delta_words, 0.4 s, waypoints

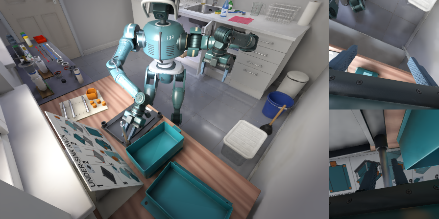R -193 659 457, -41 71 -57, 82 0 -58, 32. L 258 458 709, 0 100 1, 81 0 -58, 110. Base. Camera 742, 0 71 70, 100 0 0

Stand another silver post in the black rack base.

R right 17 up 43 away 30 cw 3 tipright 3 L right 0 B500500500
